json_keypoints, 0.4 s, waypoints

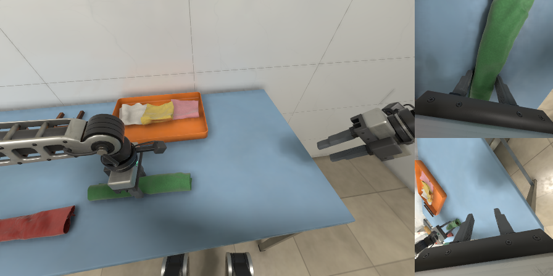R 364 -314 114, 19 54 -82, -28 -77 -57, 46. L 319 191 15, 0 0 -100, -99 -15 0, 51. Base. Head 0 49. Camera 118 0 443, 66 0 -75, 0 -100 0
{"right": {"points": [340.7, -377.9, 212.3, 373.0, -288.1, 132.4, 354.8, -339.1, 94.9]}, "left": {"points": [319.0, 190.4, 135.4, 283.8, 185.7, 15.5, 353.5, 196.1, 15.4]}, "base": [0.0, 0.0, 0.000], "head": [0.000, 0.849]}

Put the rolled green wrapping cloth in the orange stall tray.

{"left": {"points": [321.9, 190.8, 135.5, 289.7, 186.4, 15.5, 353.6, 196.1, 15.4]}, "base": [-0.1, 0.0, 0.000], "head": [-0.001, 0.850]}
